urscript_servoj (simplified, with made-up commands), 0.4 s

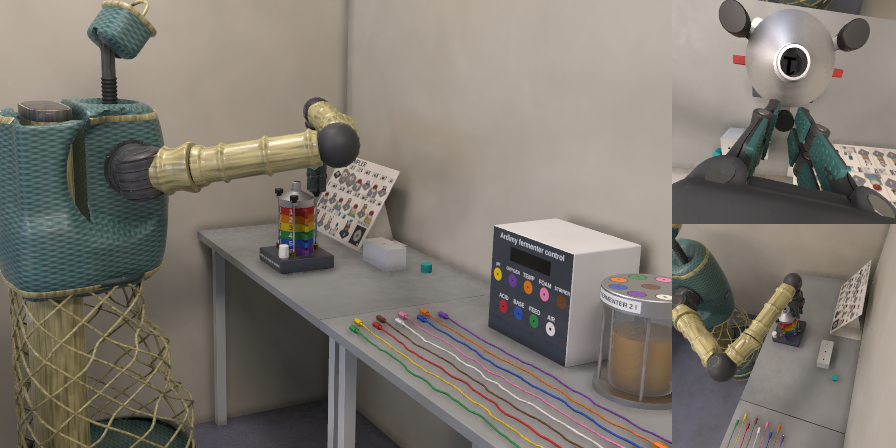R joints 102 38 89 110 -79 -93 -94, 670 -65 252, 0 0 -100, 23 97 1, 22. Torso joints 571. Base. Camera -618 -2487 780, 48 85 -23, 87 -49 2
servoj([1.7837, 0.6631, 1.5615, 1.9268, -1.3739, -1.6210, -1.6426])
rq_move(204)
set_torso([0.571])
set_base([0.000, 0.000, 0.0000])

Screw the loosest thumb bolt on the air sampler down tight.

servoj([1.8252, 0.6613, 1.5117, 1.9273, -1.3543, -1.5896, -0.8076])
rq_move(226)
set_base([0.000, 0.000, -0.0001])
